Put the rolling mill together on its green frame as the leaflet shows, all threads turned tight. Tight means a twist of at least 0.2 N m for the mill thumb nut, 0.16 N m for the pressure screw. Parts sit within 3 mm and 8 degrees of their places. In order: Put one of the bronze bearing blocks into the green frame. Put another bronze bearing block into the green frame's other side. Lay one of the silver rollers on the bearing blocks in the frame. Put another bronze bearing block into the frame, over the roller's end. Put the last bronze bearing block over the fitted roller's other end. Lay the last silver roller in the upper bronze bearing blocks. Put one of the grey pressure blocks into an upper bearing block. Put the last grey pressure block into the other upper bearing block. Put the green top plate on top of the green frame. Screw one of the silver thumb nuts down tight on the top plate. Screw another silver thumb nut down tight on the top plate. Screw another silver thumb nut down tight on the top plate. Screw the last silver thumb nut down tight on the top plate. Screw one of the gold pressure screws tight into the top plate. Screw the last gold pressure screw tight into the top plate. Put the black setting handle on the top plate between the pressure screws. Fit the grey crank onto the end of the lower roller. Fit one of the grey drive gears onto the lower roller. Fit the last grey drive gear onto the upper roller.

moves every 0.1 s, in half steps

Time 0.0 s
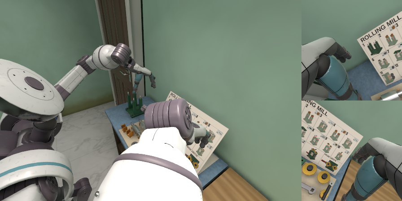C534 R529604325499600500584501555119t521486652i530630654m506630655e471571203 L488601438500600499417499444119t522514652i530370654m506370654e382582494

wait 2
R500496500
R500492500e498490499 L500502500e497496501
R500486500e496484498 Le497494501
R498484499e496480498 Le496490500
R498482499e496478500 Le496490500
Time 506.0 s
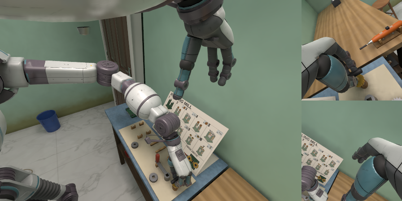C534 R529538325499600500584501555119t521486652i530630654m506630655e458486206 L528653328500600500447500585007t522455653i534428654m509428654e439572428

L496432509
L491410525500498500500
L483402547e479438552
L475404566e470438563
L469412580e458446573
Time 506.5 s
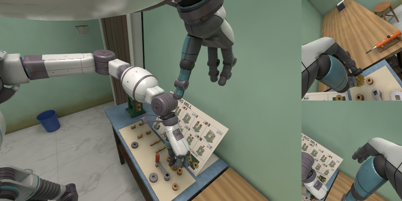C534 R529538325499600500584501555119t521486652i530630654m506630655e458486206 L524631337501600500446501584007t522455653i534428654m509428654e435559438

L463424587e450460576
L462436595e443468578
L461450603e437476577
L458462608e431486576
L455472611t502475490e425492574
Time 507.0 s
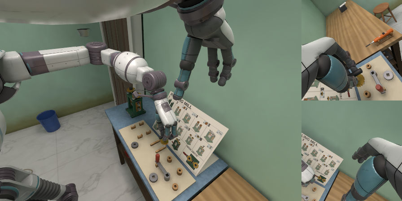C534 R529538325499600500584501555119t521486652i530630654m506630655e458487206 L514617361501600499446501584007t522455653i534428654m509428654e420552458

L454478613e422496570
L455480616e421498568
L456482614e419498563
L456480614e420498556
L456478614e418496551
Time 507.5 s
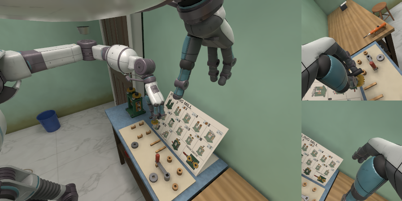C534 R529538325500600500584500555119t521486652i530630654m506630655e458487206 L503611389501600499446501584007t522455653i534428654m509428654e400551474

L454480613e420500547
L454482613e419500543
L454482613e421498539
L456480614e424498534
L456480614e425498530
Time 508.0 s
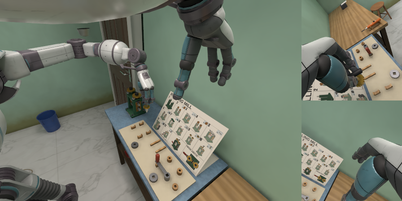C534 R529538325499600500584501555119t521486652i530630654m506630655e458487206 L491606417501600499446501584007t522455653i534428654m509428654e379551485

L456480614e427498526
L456480614e431496522
L456480612e435496519
L456480614e436496515
L454484613e441498513
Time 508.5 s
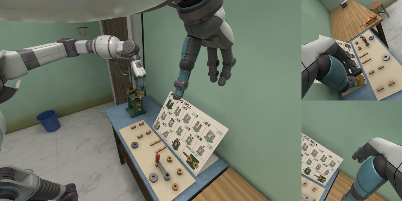C534 R529538325499600500584501555119t521486652i530630654m506630655e458487206 L480601445501600499446501584007t522455653i534428654m509428654e361550491

L454482613e445496510
L456486614e450496508
L456488614499500502500e455498508
L458500608e460502506
L461516597e470506504
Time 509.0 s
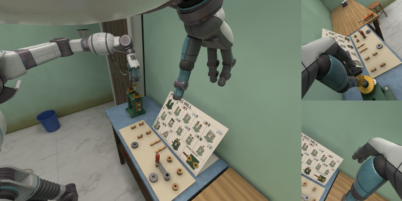C534 R529539325499600500584501555119t521486652i530630654m506630655e458487206 L469600472501600498446502584007t522455653i534428654m509428654e348550493

L473532569
L486552536
L496562509
L501556498t502476491
L501536498
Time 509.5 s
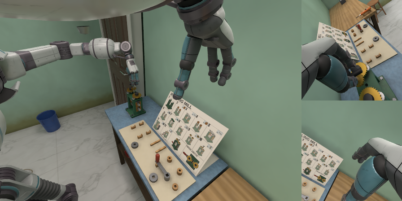C534 R529538325499600500584501555119t521486652i530630654m506630655e458486206 L466612479501600498446502584007t522455653i534428654m509428654e345555493

hold
hold
L498500499
hold
hold
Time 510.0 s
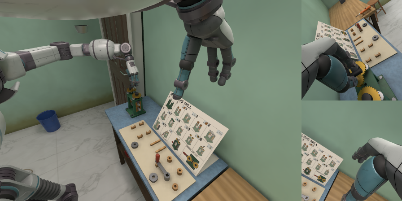C534 R529538325499600500584501555119t521486652i530630654m506630655e458486206 L466613479501600499446501584007t522455653i534428654m509428654e345556493

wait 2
L500498500
hold
L499502497504502502500
L497506497505504502500
L498508495505504502500
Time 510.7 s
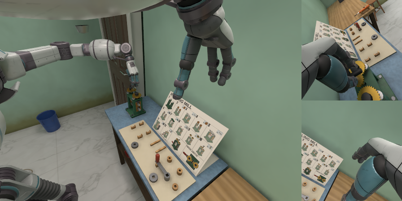C534 R529538325499600500584501555119t521486652i530630654m506630655e458486206 L466614479500600501447499585007t522455653i534428654m509428654e346556493

L499508497
L500510500e500496500
L499512502
L500510500
L498510499
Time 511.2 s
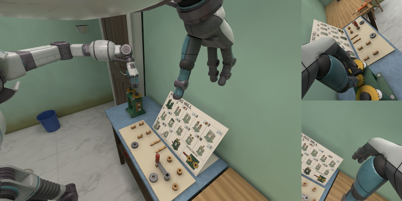C534 R529538325499600500584501555119t521486652i530630654m506630655e458486206 L466616478499600502448498585007t522455653i534428654m509428654e346556493

L500498500
L499498502
hold
hold
hold
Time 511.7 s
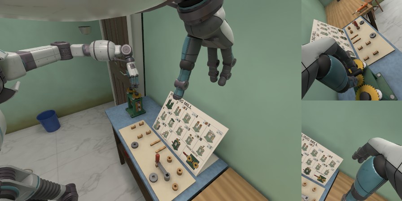C534 R529538325499600499584501555119t521486652i530630654m506630655e458486206 L466616479499600502448498585007t522455653i534428654m509428654e346556493

hold
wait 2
L500500500
hold
L500500500
L502500501
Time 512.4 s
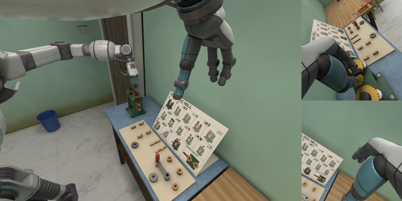C534 R529538325499600500584501555119t521486652i530630654m506630655e458486206 L466616479499600502448498585007t522455653i534428654m509428654e346556493

L503500499
L502500496
hold
L497498497
L496498500
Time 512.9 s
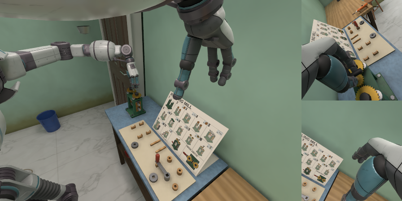C534 R529538325499600500584501555119t521486652i530630654m506630655e458486206 L466616478499600502448498585007t522455653i534428654m509428654e346556493

L495498502
hold
L498500504
L501500503
L503500503
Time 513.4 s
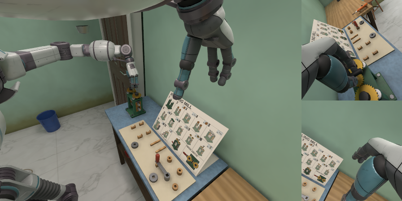C534 R529538325499600500584501555119t521486652i530630654m506630655e458486206 L465616479499600502448498585007t522455653i534428654m509428654e346556493

L504498500
Lt501476491
hold
L499500497
hold
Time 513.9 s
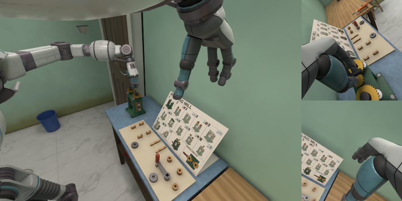C534 R529538325499600500584501555119t521486652i530630654m506630655e458486206 L466616479499600502448498585007t522455653i534428654m509428654e346556493

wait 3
L500502500
L498504499
L498506499
L500506500
L500506500
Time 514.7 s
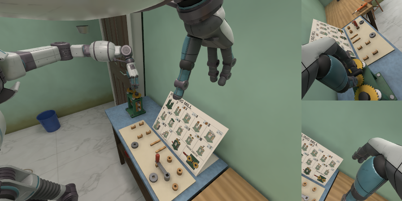C534 R529538325499600500584501555119t521486652i530630654m506630655e458486206 L466618478499600502448498585007t521455653i534428654m509428654e346557493

L500506500
L500506500
L500506500
L500504500
hold
